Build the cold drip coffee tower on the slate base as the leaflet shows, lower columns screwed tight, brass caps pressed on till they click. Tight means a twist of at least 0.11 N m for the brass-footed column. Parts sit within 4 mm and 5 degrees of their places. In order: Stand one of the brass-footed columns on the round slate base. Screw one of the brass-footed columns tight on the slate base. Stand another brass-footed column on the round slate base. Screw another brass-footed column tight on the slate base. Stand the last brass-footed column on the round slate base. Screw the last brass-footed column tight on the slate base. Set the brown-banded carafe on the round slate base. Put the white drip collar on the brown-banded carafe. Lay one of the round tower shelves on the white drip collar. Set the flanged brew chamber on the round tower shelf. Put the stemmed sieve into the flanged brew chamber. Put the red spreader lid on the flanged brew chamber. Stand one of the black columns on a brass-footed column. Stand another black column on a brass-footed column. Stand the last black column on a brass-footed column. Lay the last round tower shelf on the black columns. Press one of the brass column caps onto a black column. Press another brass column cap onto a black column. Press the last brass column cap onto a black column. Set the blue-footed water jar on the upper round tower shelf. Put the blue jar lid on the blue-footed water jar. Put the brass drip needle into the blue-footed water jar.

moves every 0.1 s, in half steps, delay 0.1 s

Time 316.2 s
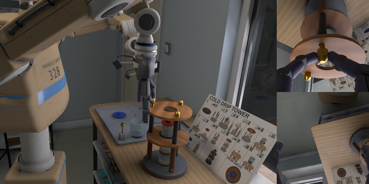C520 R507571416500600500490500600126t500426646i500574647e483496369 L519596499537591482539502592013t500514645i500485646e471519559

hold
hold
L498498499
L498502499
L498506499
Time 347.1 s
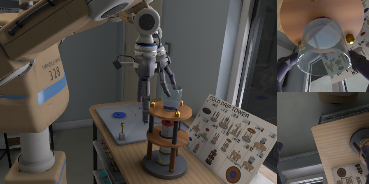C520 R507571416500600500490500600126t500426646i500574647e483496369 L537584494539591484539500592074t500547646i500456647e474509545

L496504501
L494508499
L496508499
L496506501
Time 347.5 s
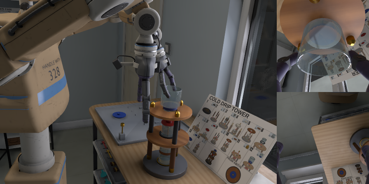C520 R507571416500600500490500600126t500426646i500574647e483496369 L537585494539591484539500592074t500547646i500456647e474509545

L496506501
L496506501
L496506501
L496506501
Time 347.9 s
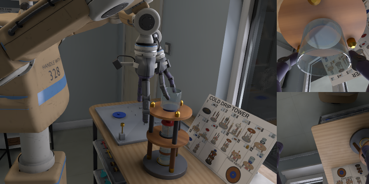C520 R507571416500600500490500600126t500426646i500574647e483496369 L537587494539591484539500592074t500547646i500456647e475511545

L496506499
L498506499
L498506499
L496506501
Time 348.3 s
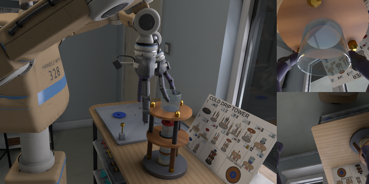C520 R507571416500600500490500600126t500426646i500574647e483496369 L537589494539591484539500592074t500547646i500456647e475512545

L496502501
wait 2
Lt500483498i500525496
Lt500498500i500503500
Lt500502500i500498500
Lt500504500i500497500
Lt500506500i500493500
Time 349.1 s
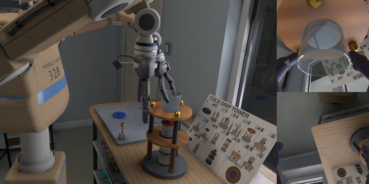C520 R507571416500600500490500600126t500426646i500574647e483496369 L537590494539591484539500592079t500549646i500454646e475512545

Lt500506500i500493500
Lt500502500i500495500
Li500499500
L496492501t500502500i500497500
L496470501
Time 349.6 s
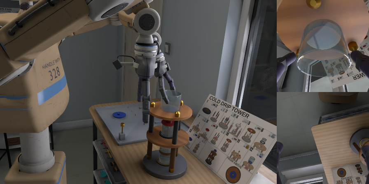C520 R507571416500600500490500600126t500426646i500574647e483496369 L537590494539591484539500592090t500554646i500447647e475512545

L494446508500498500500t500504500i500496500
L487442524500492500500i500497500
L475454543500484500500
L465474568500474500500
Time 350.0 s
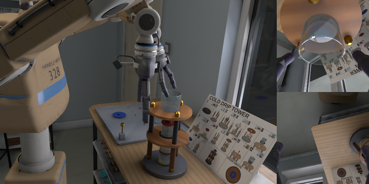C520 R507571416500600500490500600126t500426646i500574647e483496369 L536582496539591485537500593097t500558646i500444647e473508547

L455494587500468500500e469492559
L451516596500466500500e468504565
L451532596500466500500e470516563
L454546593500466502500e473528558
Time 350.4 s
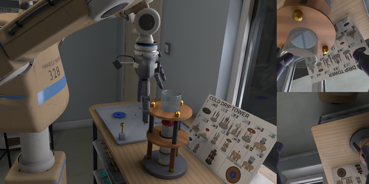C520 R506571416500600500490500600126t500426646i500574647e483496369 L528580512542590493517500599099t500558646i500443647e466506559

L455554589500468502500e474532553
L455558587500468502500e473538552
L455560587500468500500e470536548
L455560587500468500500
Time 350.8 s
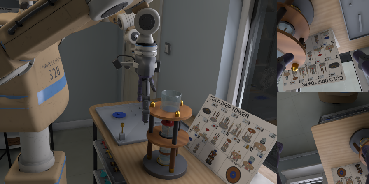C520 R507571417500600500490500600126t500426646i500574647e483496369 L518593534542591503491500600099t500558646i500443647e458514574

L456558584502468500500
L458558582502468500500
L456560584500468502500
L456558584500468500500
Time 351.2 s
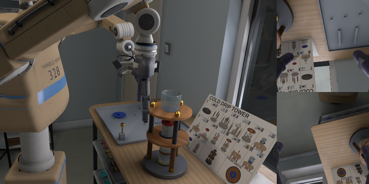C520 R506571417500600500490500600126t500426646i500574647e483496369 L510606552540590513469500595099t500558646i500443647e450523583

L458558584502470500500
L456558584502468500500
L458558582500468500500e462530523
L456558582500468500500e459526520
